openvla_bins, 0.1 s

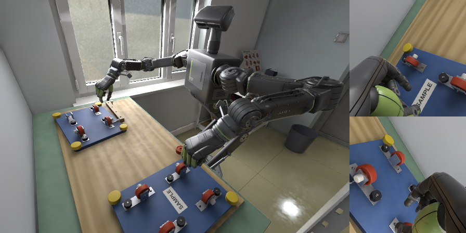R -411 -98 930, -26 84 48, -43 34 -84, 17, tips 15 24 124, 16 69 125, 6 43 74, -10 40 66, -21 39 60. L 61 150 511, -8 85 52, 99 0 16, 14, tips 15 -26 124, 15 -67 125, 6 -44 74, -9 -40 66, -21 -39 59. Base. Camera 565, 8 -85 -52

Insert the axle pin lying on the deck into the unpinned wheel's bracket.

131 129 127 128 143 128 46 128 128 128 128 128 128 128 128 128 128 128 128 128 128 128 128 128 128 128 128 128 38 128 128 128 128 128 128 128 128 128 128 128 128 128 128 128 128 128 128
